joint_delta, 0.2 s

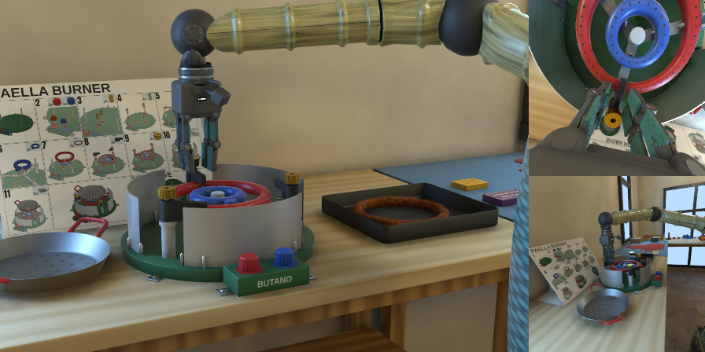R joints 108 11 75 70 110 86 -115, 863 96 116, 0 0 -100, 16 99 0, 31. Torso joints 534. Base. Camera -290 748 406, 80 -55 -24, -57 -82 0

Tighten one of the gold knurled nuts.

R494491500462499507473500 B500500500
